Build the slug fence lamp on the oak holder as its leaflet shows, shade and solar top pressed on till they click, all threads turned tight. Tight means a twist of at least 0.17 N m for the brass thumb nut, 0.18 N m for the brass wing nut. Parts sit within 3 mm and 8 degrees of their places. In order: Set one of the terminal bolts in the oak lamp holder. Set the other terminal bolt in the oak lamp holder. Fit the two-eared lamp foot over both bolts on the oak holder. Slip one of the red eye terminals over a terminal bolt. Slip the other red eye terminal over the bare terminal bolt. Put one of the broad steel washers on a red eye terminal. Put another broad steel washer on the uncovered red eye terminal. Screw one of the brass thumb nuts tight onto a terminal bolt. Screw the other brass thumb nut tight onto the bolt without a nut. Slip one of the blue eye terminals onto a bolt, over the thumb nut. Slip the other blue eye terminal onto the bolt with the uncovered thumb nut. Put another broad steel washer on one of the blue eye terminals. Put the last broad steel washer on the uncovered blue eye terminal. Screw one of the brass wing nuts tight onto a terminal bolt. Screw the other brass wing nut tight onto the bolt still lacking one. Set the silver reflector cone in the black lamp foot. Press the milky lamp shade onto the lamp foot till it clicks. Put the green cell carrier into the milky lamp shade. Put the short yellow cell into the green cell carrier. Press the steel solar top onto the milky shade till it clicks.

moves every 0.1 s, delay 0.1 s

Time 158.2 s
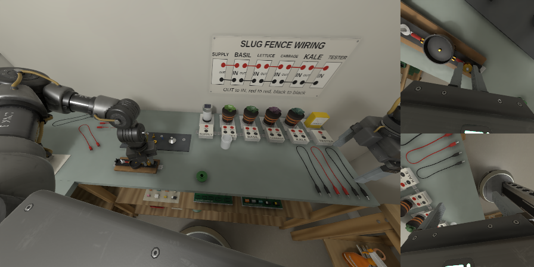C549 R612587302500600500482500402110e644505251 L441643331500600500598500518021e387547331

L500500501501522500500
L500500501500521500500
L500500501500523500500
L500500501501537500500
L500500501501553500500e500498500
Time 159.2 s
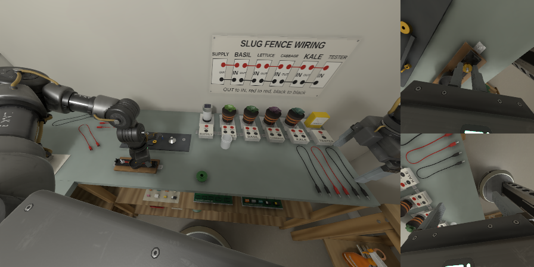C549 R612587302500600500482500402110e644505251 L441643331500600500519500402021e387546331

L501500501500564499500
L501500501500564500500
L501500501501560500510e499500500
L501500500501539499506
L501500500500517499500
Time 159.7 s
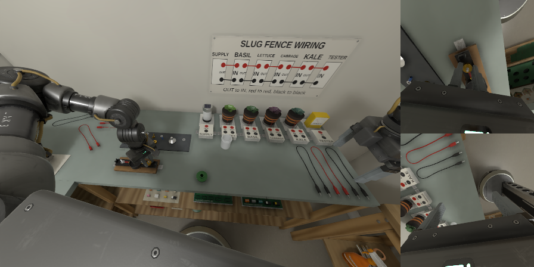C549 R612587302500600500482500402110e644505251 L441643331500600500428500430030e387547331

hold
hold
L500500500
L500499500500495500500
L500495500500475500500
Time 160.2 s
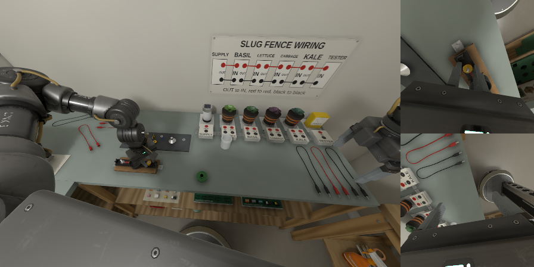C549 R612587302500600500482500402110e644505251 L441643331500600500428500431027e387547331

L500491500500453500500e499491499
L500493500500440500500
L500496500500436500500
L500499499500436500500
L500500500500435500500e502498501
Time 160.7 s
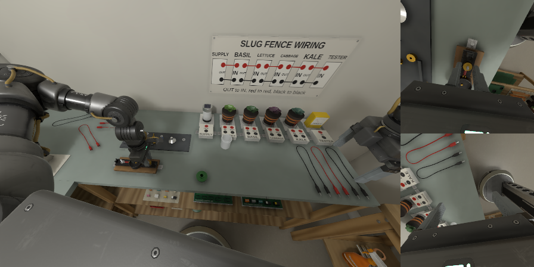C549 R612587302500600500482500402110e644505251 L441641331500600500516500401027e386545330

L500501500500436500500
L500500500500437500500
L500500499500436500500
L500500500500436500500e502499501
L500500500500437500500
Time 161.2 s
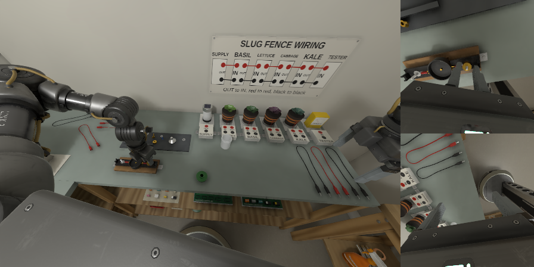C549 R612587302500600500482500402110e644505251 L441641331500600500596500472027e387545331

L500499500500437500500
L500500499500436500500
L500500500500436500500e502499501
L500500500500436500500
L500500500500436500500
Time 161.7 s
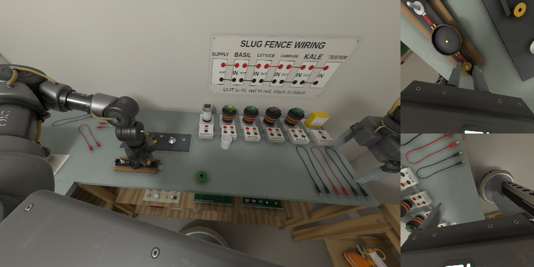C549 R612587302500600500482500402110e644505251 L441641331500600500568500574027e387545331

L500505500500436500500e501503501
L500509500500437500500e500505501
L500507500500437500500e501505501
L500503500500441500474e499502500
L500500500500461500500
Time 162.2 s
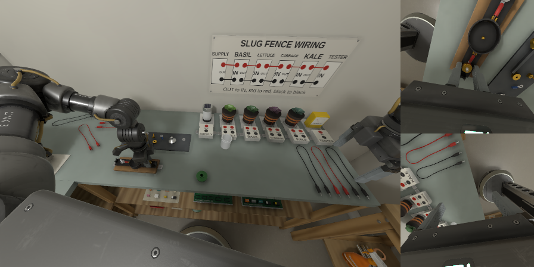C549 R612587302500600500482500402110e644505251 L441643331500600500465500594027e388547331

L500500500500484500500
hold
hold
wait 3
L500500500500525500500
L500500500500550500500e499499500
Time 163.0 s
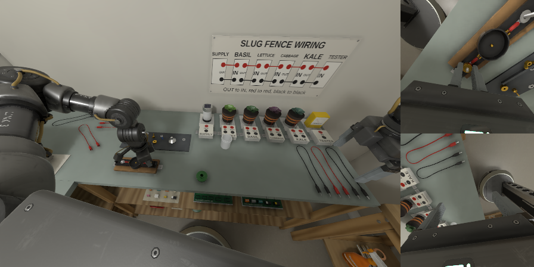C549 R612587302500600500482500402110e644505251 L441643331499600500455500589021e387547331

L500500500500562500500
L500500500500563500500
L500500500500564500500e499498500
L500500500500563500500
L500500501500563500500
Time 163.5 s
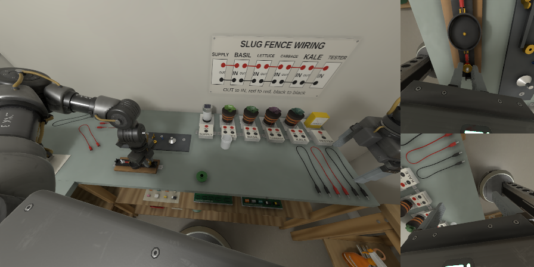C549 R612587302500600500482500402110e644505251 L441644331500600500557500582021e388547331

L500500501500563500500e499497500
L500500501501564500500
L500500501501565500500
L500500501500564500500
L500500501500560499500e500498499
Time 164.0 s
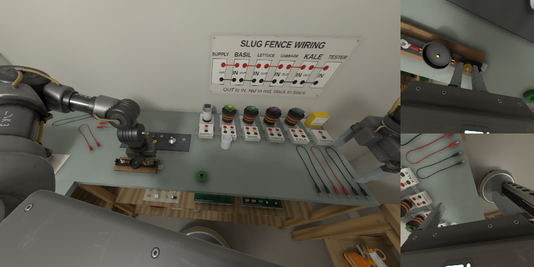C549 R612587302500600500482500402110e644505251 L441643331499600500599501485021e388546331

L501500501500547499500
L501500501501532500500
L501500501501524500500
L501500501500521500500
L501500501500521499500
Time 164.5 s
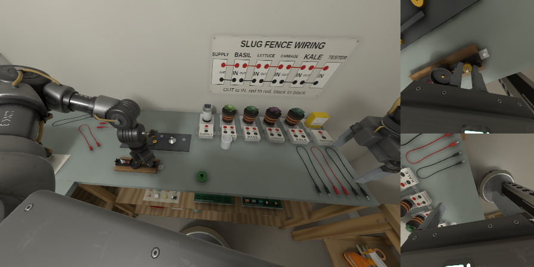C549 R612587302500600500482500402110e644505251 L441644331500600500567500426021e388546332

L501500501500524499500
L501500501500537499500
L501500501500552500500e499499500
L501500500501561500500
L501500500501564500500e499499500
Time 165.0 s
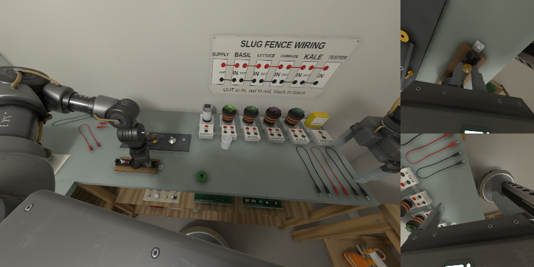C549 R612587302500600500482500402110e644505251 L441643331500600500508500400021e388546331

L501500500500564499500
L501500500500560499510e501496500
L501500500500539500506
hold
L501500500500503500500
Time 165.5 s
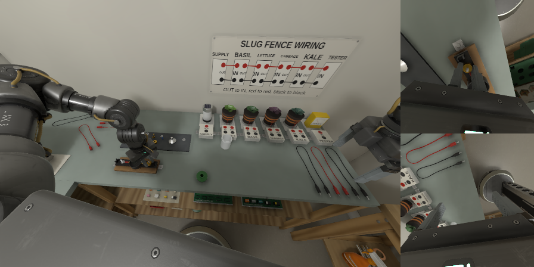C549 R612587302500600500482500402110e644505251 L441644331500600500427500432027e388545332

L500499500500496499500
L499494500500475499500
L499490500500452500500
L500492500500439500500
L500497500500436500500
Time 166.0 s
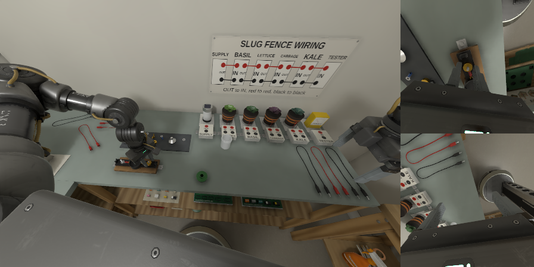C549 R612587302500600500482500402110e645505251 L441641331500600500462500408027e387544331

L500500499500436500500e502499501
L500500500500436500500
L500500500500437500500
L500500500500436500500e499501500
L500500500500436500500
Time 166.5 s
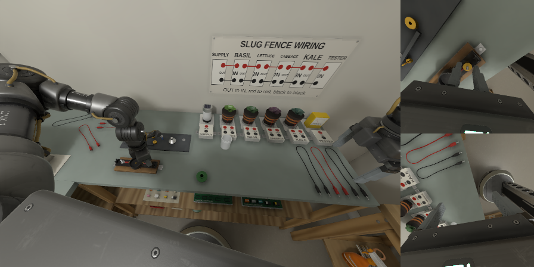C549 R612588302500600500482500402110e644506251 L441641331500600500566500425027e387545331

L500500500500436500500e502498501
L500500499500436500500
L500500500500437500500
L500500500500436500500e499500500
L499500500500436500500
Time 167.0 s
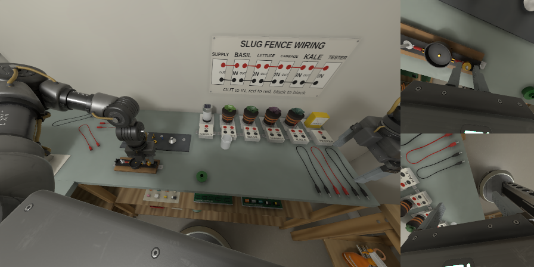C549 R612587302500600500482500402110e644505251 L441641331500600500596500527027e387545331

L500500500500437500500e499498500
L500501499500437500500
L500504500500436500500
L500508500500436500500e500504501
L500507500500436500500e500502501
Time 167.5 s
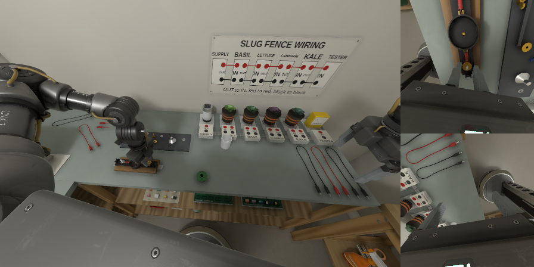C549 R612587302500600500482500402110e644505251 L441642331500600500518500598027e387546331

L500503500500441500474e502500501
L500500500500461500500
L500500500500484500500
L500500500
hold
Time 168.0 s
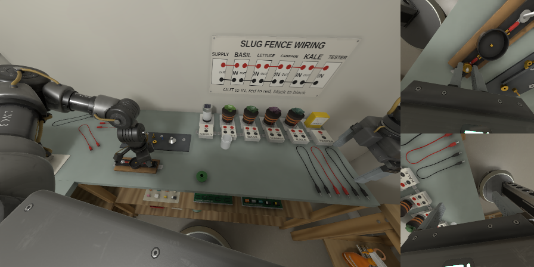C549 R612587302500600500482500402110e644505251 L441643331500600500452500588021e388546331

hold
L500500500500525500500
L500500500500550500500
L500500500500562500500
L500500500500563500500e502499501
